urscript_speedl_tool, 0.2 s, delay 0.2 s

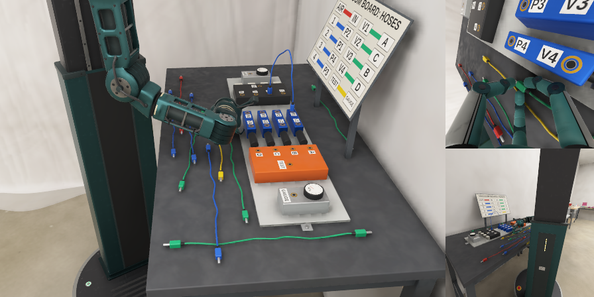R 12 627 1103, 5 70 71, -6 71 -70, 19, tips 0 -18 152, 15 9 152, -15 9 152. Base. Camera 647, 0 54 84, 100 0 0

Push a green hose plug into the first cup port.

speedl(in_tool([0.001, 0.006, 0.005, 0.00, 0.00, 0.00]), a=5)
rq_move(235)
set_thumb([0.000, 0.011, 0.000])
set_index([0.016, 0.005, 0.000])
set_middle([-0.014, 0.012, 0.000])
set_base([0.000, 0.000, 0.00])
